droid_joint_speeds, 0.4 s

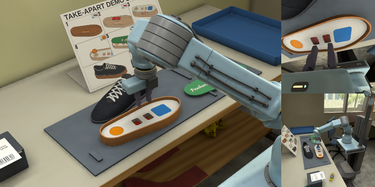R joints -54 53 -65 108 38 70 130, 538 104 90, 0 0 -100, -10 -99 0, 28. Torso joints 506. Base. Camera -282 761 812, 66 -51 -56, -64 -77 -6

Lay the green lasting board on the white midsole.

[0.49, -0.09, 0.05, 0.09, -0.03, -0.11, -0.45, 0.62, 0.000, 0.000, 0.000, 0.000]
